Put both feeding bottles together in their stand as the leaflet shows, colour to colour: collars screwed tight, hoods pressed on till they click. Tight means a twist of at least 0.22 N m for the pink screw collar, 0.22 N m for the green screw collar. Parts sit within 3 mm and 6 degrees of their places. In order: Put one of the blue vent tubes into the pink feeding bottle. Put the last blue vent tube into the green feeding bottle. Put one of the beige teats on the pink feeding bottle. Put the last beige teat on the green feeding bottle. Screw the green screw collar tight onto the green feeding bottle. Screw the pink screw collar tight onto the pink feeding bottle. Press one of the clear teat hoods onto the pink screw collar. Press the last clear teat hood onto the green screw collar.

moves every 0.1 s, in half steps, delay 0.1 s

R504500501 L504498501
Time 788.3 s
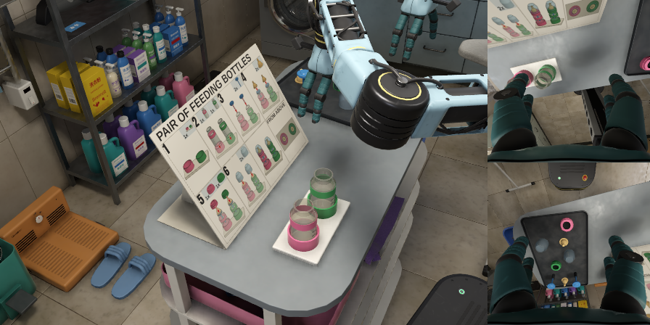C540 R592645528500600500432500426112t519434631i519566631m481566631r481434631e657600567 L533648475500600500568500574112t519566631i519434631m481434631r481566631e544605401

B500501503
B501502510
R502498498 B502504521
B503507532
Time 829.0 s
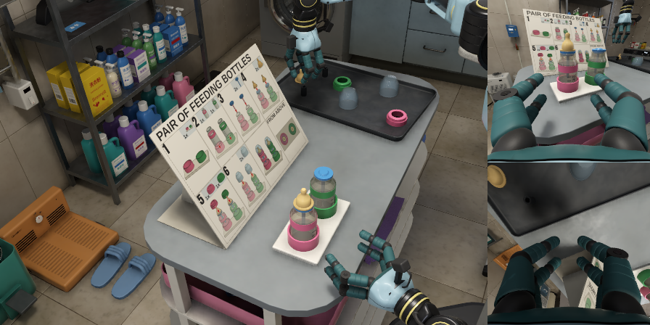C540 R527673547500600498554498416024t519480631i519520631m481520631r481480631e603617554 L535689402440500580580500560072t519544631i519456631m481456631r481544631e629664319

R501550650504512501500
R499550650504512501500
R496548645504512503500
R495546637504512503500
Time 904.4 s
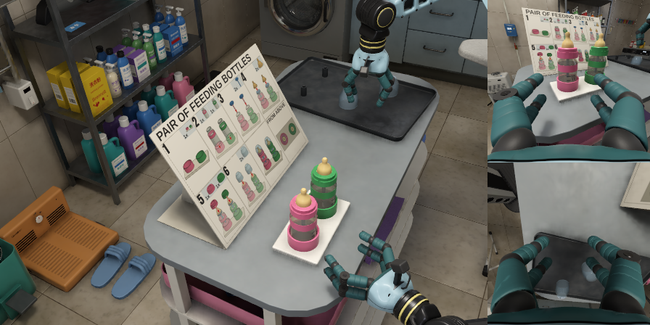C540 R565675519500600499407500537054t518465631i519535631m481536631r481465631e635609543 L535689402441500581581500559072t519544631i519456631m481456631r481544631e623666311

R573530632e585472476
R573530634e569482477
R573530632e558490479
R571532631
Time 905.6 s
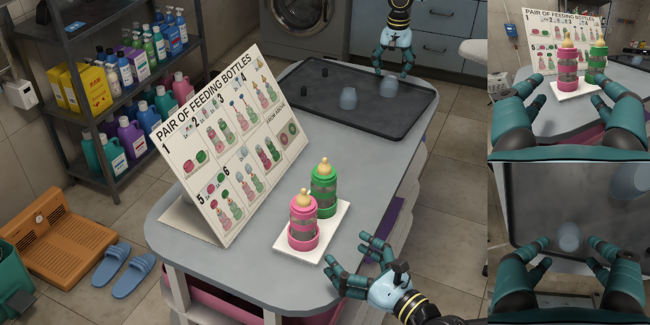C540 R593688570500600500407500537054t518465631i519535631m481536631r481465631e656604536 L535689402441501581581500559072t519544631i519456631m481456631r481544631e623665311

hold
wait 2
R501498496
hold
R501498496
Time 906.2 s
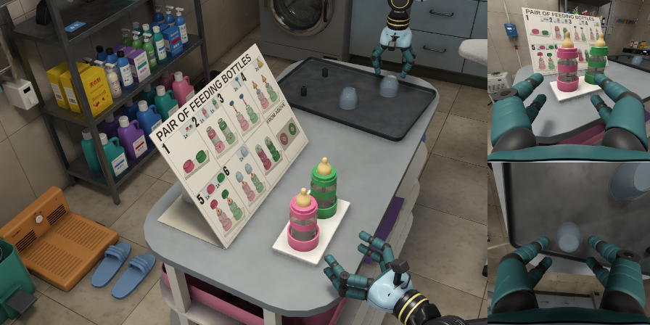C540 R593687570500600500407500538054t518465631i519535631m481536631r481465631e656604536 L535689402441500581581500559072t519544631i519456631m481456631r481544631e623665311

hold
hold
R502522498
R503546496
R502560498
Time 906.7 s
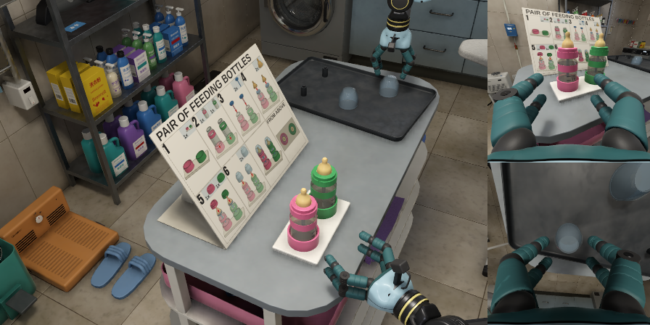C540 R593689570500600500407500537054t518465631i519535631m481536631r481465631e656604536 L535689402441500581581500559072t519544631i519456631m481456631r481544631e623665311

R502556498
R502544498
R502528498
R502514498
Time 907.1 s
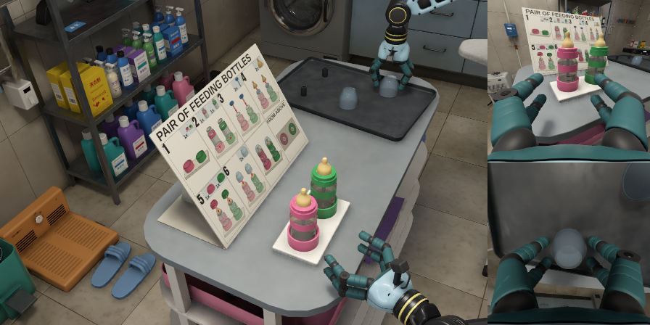C540 R593699570500600500407500538054t518465631i519535631m481536631r481465631e652606538 L535689402441501581581500559072t519544631i519456631m481456631r481544631e623665311

hold
hold
hold
Rt500506500i500494500m500494500r500506500
Rt500512500i500488500m500488500r500512500
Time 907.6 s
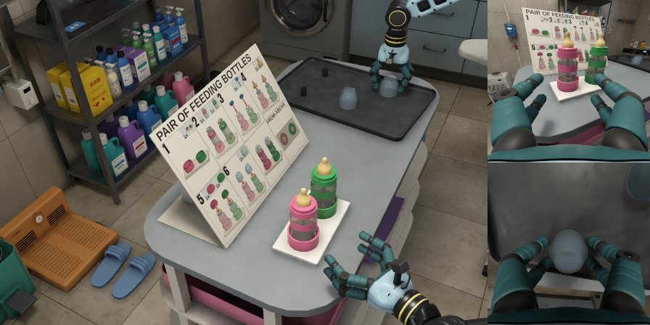C540 R593700570500600500407500538054t518465631i519535631m481536631r481465631e652606539 L535689402441500581581500559072t519544631i519456631m481456631r481544631e623665311

Rt500512500i500488500m500488500r500512500
Rt500509500m500488500r500512500
Rt500505498i500492498m500493498r500507498
R502500498t500513496i500479494m500480494r500519494
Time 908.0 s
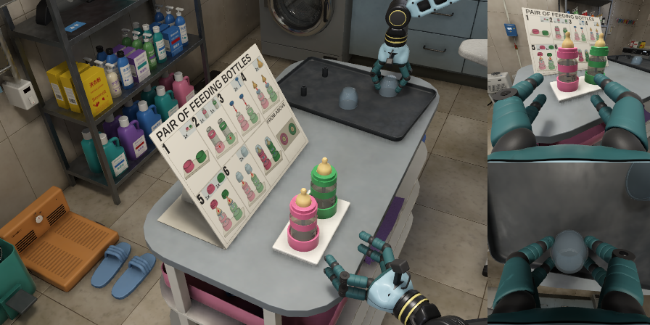C540 R593700570500600500407500538041t518473632i519530632m481529632r481473632e652606539 L535689402441500581581500559072t519544631i519456631m481456631r481544631e623665311

Rt500520492i500467487m500469487r500530487
Rt500522492i500466486m500467487r500532487
Rr500531487
hold
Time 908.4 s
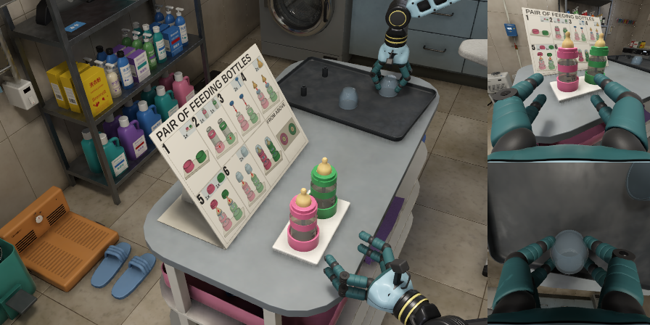C540 R593700570500600500407500538038t519474630i519528631m481528631r481474631e652606539 L535689402441500581581500559072t519544631i519456631m481456631r481544631e623665311

Rt499520493
Rm500468487
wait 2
R499468494
R494438485e522490489
R476422451e524486488
R458426412
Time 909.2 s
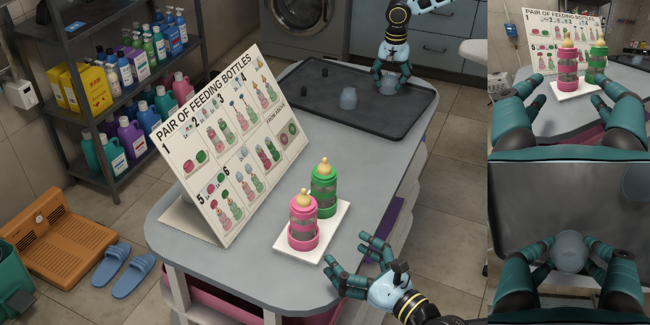C540 R593696569500600500407500538038t519474630i519528631m481528631r481474631e653605538 L534689402441501581581500559072t519544631i519456631m481456631r481544631e623665311

R440438383
R433448367
R428454362
R428456360
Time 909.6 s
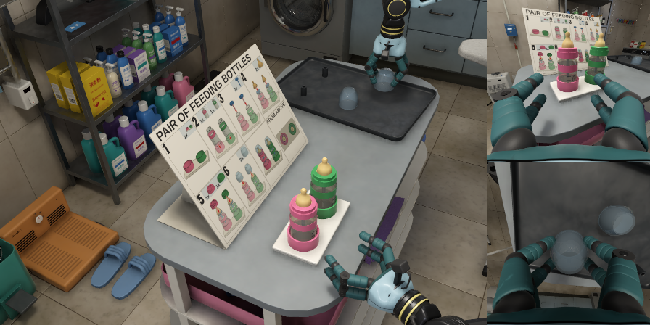C540 R584685553500600501407499538038t519474630i519528631m481528631r481474631e654603537 L535689402441500581581500559072t519544631i519456631m481456631r481544631e623665311

R428456360e443522523
R430456359
R428456358
R428456358
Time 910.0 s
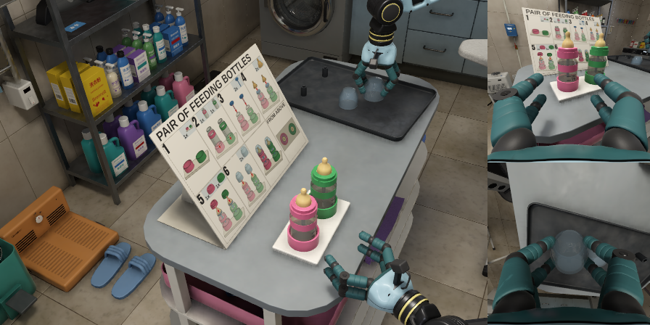C540 R571678530500600501407500538038t519474630i519528631m481528631r481474631e645605541 L535689402441500581581500559072t519544631i519456631m481456631r481544631e623665311

R428456358
R430456361
R430456361498500502500
R430456361
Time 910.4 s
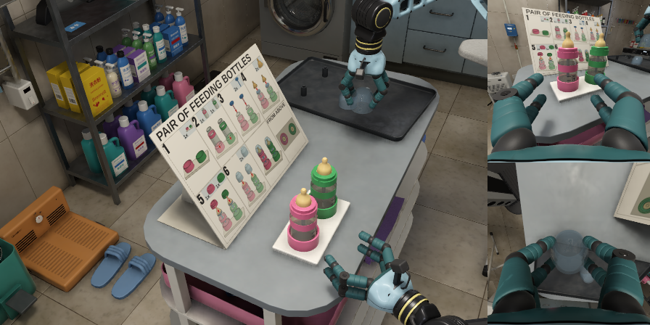C540 R559670507500600501407500538038t519474630i519528631m481528631r481474631e625613544 L534689402441500581581500559072t519544631i519456631m481456631r481544631e623665311

R430456361e342544453
R430456361e343536433
R432456361e350524416
R432458361e362518404
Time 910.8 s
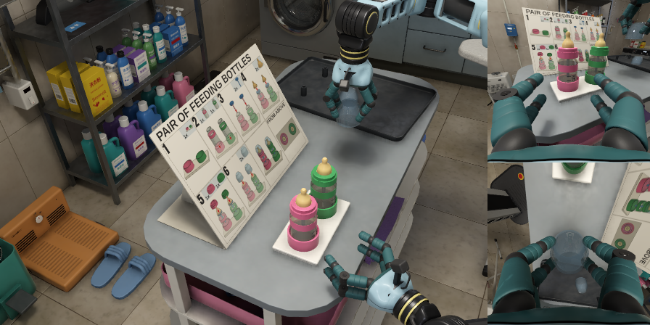C540 R546663484500600500407500538038t519474630i519528631m481528631r481474631e599621537 L534689402441501581581500559072t519544631i519456631m481456631r481544631e623665311

R432464361e375498396
R430472359e389486386
R428484358e403482378
R428492358e417480375
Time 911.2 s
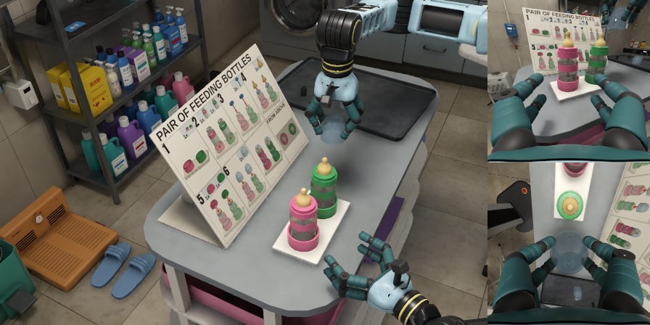C540 R534657460501600500407501538038t519474630i519528631m481528631r481474631e576622520 L534689402441500581581500559072t519544631i519456631m481456631r481544631e623666311

R432502363e434488373
R436506372 L502498500
R445506393
R459508418
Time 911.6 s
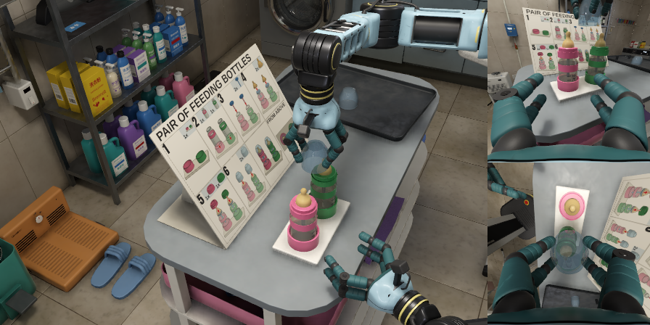C540 R521656437501600501407501538038t519474630i519528631m481528631r481474631e563619498 L534689402441500581581500559072t519544631i519456631m481456631r481544631e623665311

R475506453
hold
R496500497
hold
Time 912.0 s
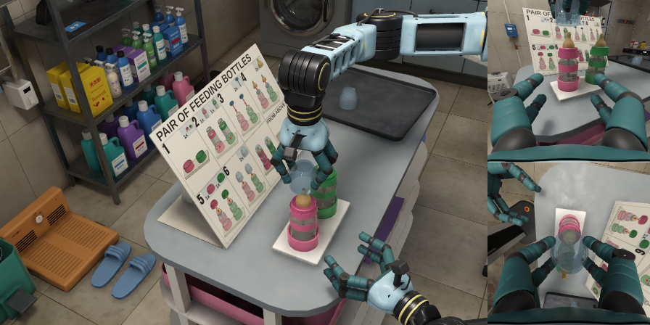C540 R516657426500600501407500538038t519474630i519528631m481528631r481474631e560618487 L534689402441500581581500559072t519544631i519456631m481456631r481544631e623665311

hold
hold
hold
R502500502i501467486m501468486r501530487
R503500505i501467486m501468486r501530487
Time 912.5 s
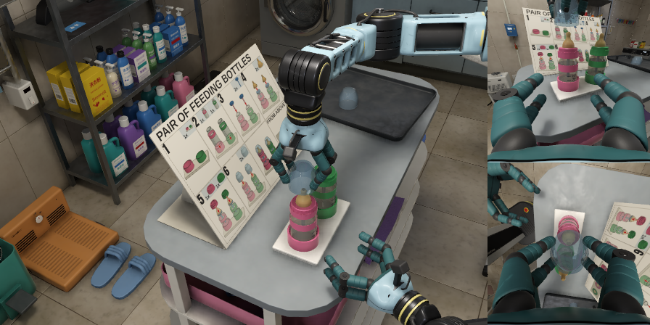C540 R515657426500600500407500538038t519474630i519528631m481528631r481474631e560618487 L534689402441500581581500559072t519544631i519456631m481456631r481544631e623665311

R503500507t499519494i501467487m501468487r501530488
R503500505i501467487m501468487r501530488
Ri501467487m501468487r501530488
Ri501467487m501468487r501530488
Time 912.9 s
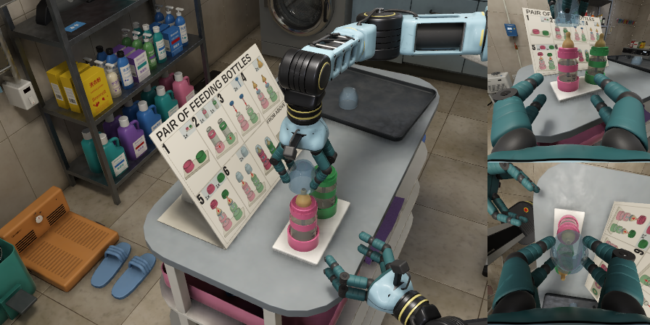C540 R515657427500600500407500538038t519474630i519528631m481527631r481474631e560618487 L534689402441500581581500559072t519544631i519456631m481456631r481544631e623665311

Ri501467487m501468487r501530488
Ri501467487m501468487r501530488
R502510502i501467487m501468487r501530488
R504530503i501467487m501468487r501530488
R504548503i501467487m501468487r501530488
R504558503i501467487m501468487r501530488
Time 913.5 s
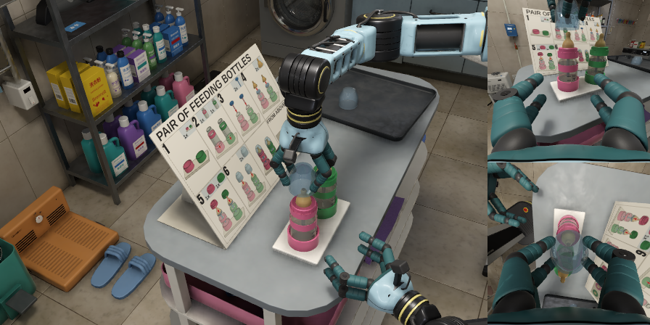C540 R515660427500600500407500538038t519474630i519528631m481527631r481474631e560619487 L535689402441500581581500559072t519544631i519456631m481456631r481544631e623665311

R504554501i501467487m501468487r501530488
R504546501i501467487m501468487r501530488
R504536501i502467487m502468487r502530488
R502530502i502467487m502468487r502530488
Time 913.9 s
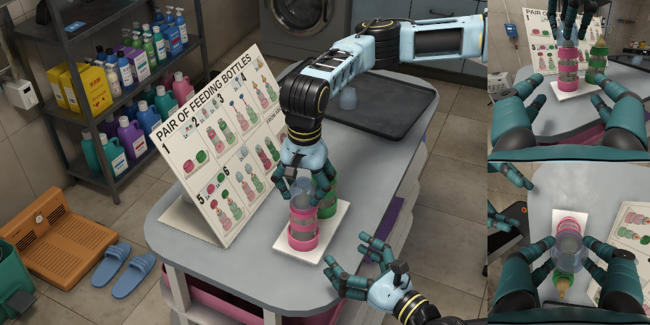C540 R516669427500600500407500538038t519474631i519528631m481527631r481474631e560624488 L534689402441500581581500559072t519544631i519456631m481456631r481544631e623665311

R502526502i502467487m502468487r502530488
R502524502i502467487m502468487r502530488
R502526500i502467486m502468486r502530487
R500528500t500521493i500468487m500469487
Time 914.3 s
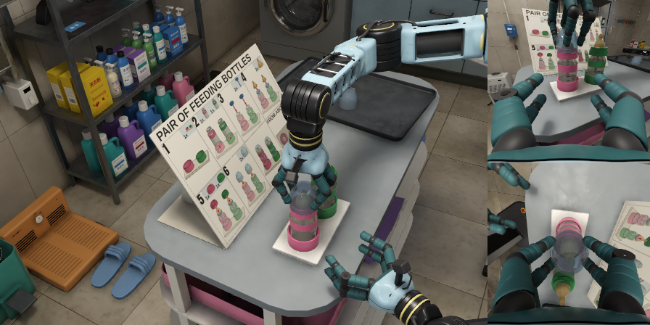C540 R516672427499600500407499538037t519474630i519528631m481527631r481474631e561625488 L535689402441500581581500559072t519544631i519456631m481456631r481544631e623665311

R500528500
R500528502
R500520502
R500506502e500496502
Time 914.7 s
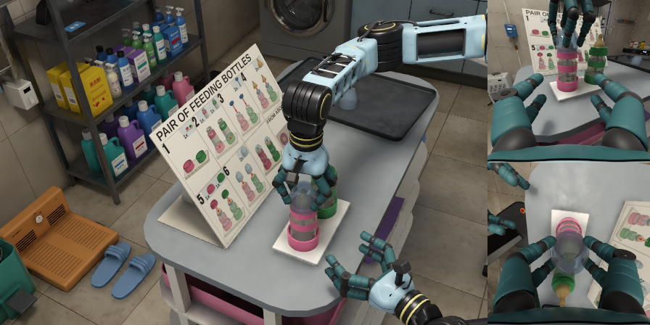C540 R516672427499600500407499537037t519475630i519528631m481528630r481475630e561626488 L535689402441500581581500559072t519544631i519456631m481456631r481544631e623665311

R498500502
R500500502
hold
hold
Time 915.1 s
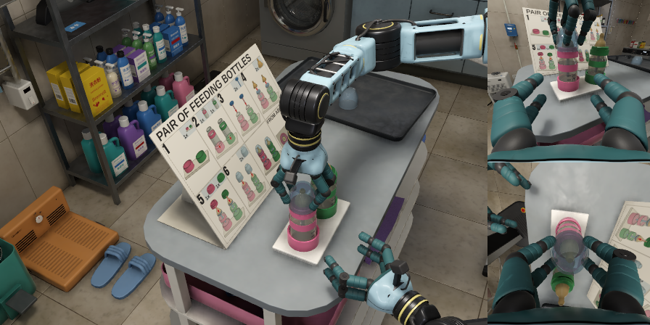C540 R516672427500600500407500537037t519475630i519528631m481528630r481475630e561625488 L534689402441500581581500559072t519544631i519456631m481456631r481544631e623665311

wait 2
R502500500t499515495i500475492m500476492r500523492
Rt500505499i500491498m500491498r500508498
R502498500t500499500i500501500m500501500r500499500
R502494502t500497500i500503500m500503500r500497500
R502470502t500496500i500505500m500505500r500496500
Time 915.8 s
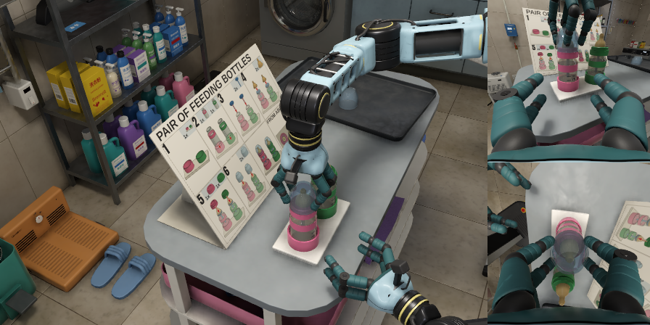C540 R516671427500600500407500538041t520473630i519530631m481529630r481472630e561625489 L534689402441500581581500559072t519544631i519456631m481456631r481544631e623665311

R503440505t499493500i500506500m500507500r500493500
R509408522t499494501m500505501r500493501
R517396545i500502501m500502501r500496501
R529426584
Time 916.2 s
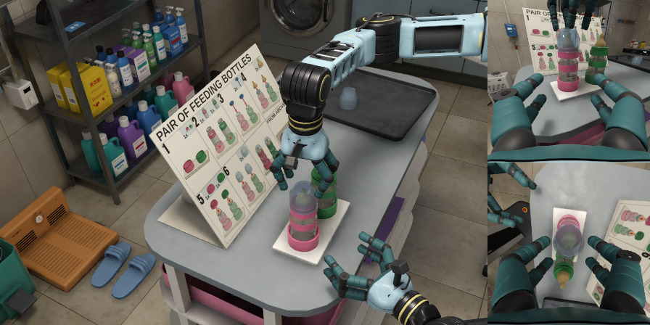C540 R516661428499600500407499538054t519466631i519536631m481535631r481466631e561622489 L534689402441500581581500559072t519544631i519456631m481456631r481544631e623665311

R541470616i500499500e535496605
R548508640e552506626
R551526646
R553532647
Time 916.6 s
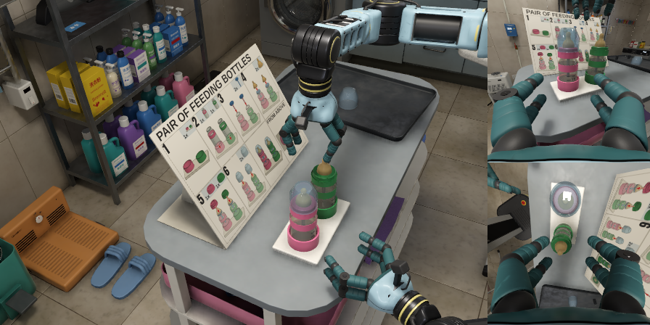C540 R522656447498600499407499538054t519465631i519535631m481535631r481465631e566619505 L534689402441500581581500559072t519544631i519456631m481456631r481544631e623665311

R553534647
R553538645
R553540645
R553542645
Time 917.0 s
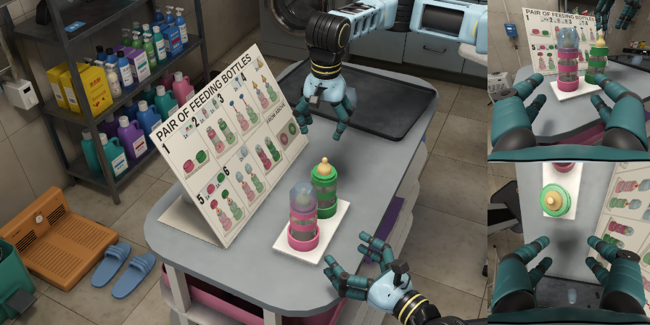C540 R531662471499600499407499538054t519465631i519535631m481535631r481465631e580622525 L534689402441500581581500559072t519544631i519456631m481456631r481544631e623666310

R551542644
R551542644
R551542642
R551542642
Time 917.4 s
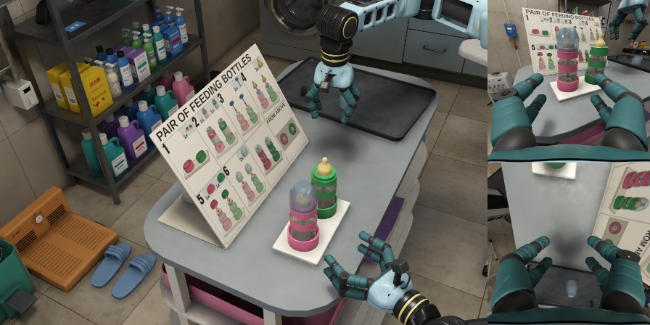C540 R539669496499600499407500537054t519465631i519535631m481535631r481465631e600621538 L535689402441500581581500559072t519544631i519456631m481456631r481544631e623666310

R552540640
R552540640
R552540640
R549540642
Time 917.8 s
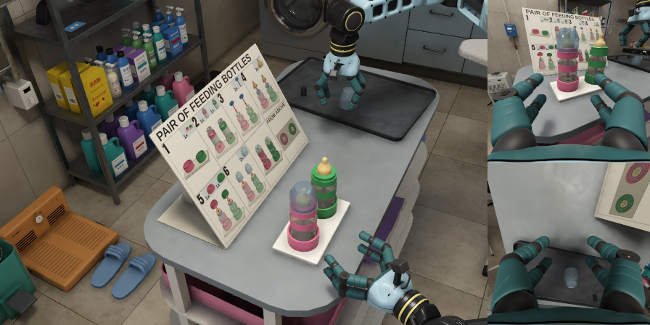C540 R548677520499600499407500537054t519465631i519535631m481535631r481465631e619616543 L535689402441500581581500559072t519544631i519456631m481456631r481544631e623666311

R550540640
R548538636
R547536630
R541530608
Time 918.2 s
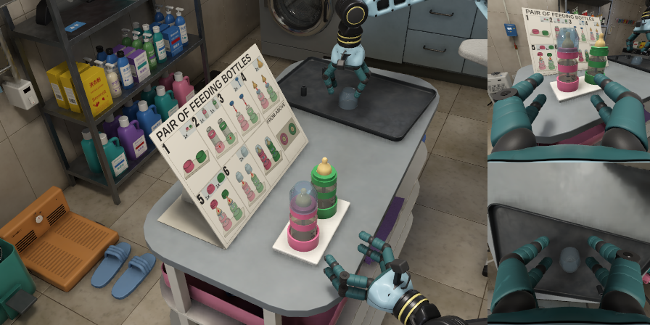C540 R556684543500600499407500537054t519465631i519535631m481535631r481465631e630612544 L535689402441500581581500559072t519544631i519456631m481456631r481544631e623666311

R531522582
R520512548
R511504522
hold
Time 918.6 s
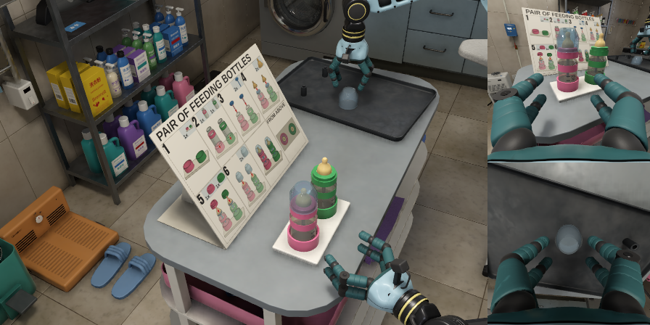C540 R561687557500600499407500538054t519465631i519535631m481535631r481465631e633610543 L534689402441500581581500559072t519544631i519456631m481456631r481544631e623666311

hold
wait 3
R501498494
hold
hold
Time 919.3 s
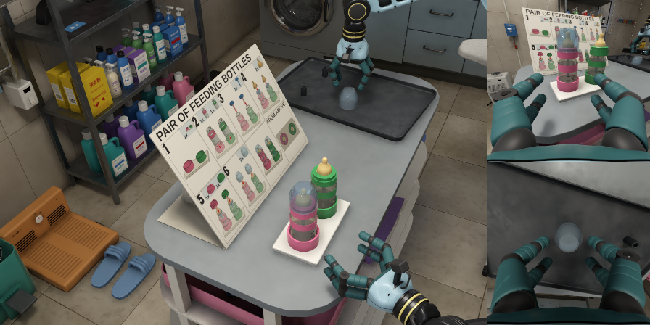C540 R561688557500600500407500538054t519465631i519535631m481535631r481465631e633610543 L534689402441500581581500559072t519544631i519456631m481456631r481544631e623666311

hold
hold
R502522498
R502546498
R502560498
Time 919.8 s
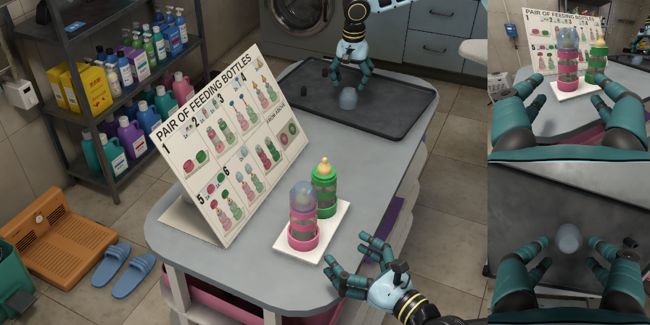C540 R561688557500600500407500538054t519465631i519535631m481535631r481465631e633610543 L534689402441500581581500559072t519544631i519456631m481456631r481544631e623666311

R502556498
R502542498
R504528499
R502514498
